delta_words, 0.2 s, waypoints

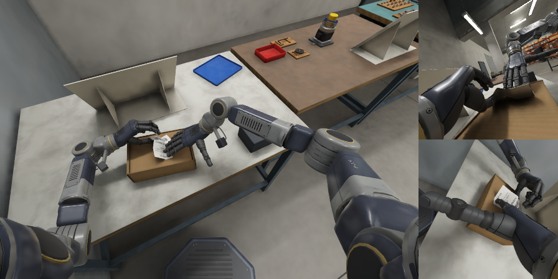R -58 616 370, 3 100 1, -99 3 -16, 96, tips 122 2 32, 27 144 96, 5 157 98, -17 148 94, -40 123 85. L -207 565 415, 79 55 27, -41 80 -43, 22, tips 14 -26 124, 24 -63 125, 6 -62 125, -10 -41 62, -22 -41 55. Base. Head 0 55. Camera 1460, 0 82 57, 100 0 0

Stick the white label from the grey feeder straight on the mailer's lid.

R right 1 down 5 near 2 tipright 2t500498500i500500501m502495506r499495506l500500500 L right 0 tipaway 0 open 2t503502500i500500500m500500500r500499502l501502503 B500500500 E500500
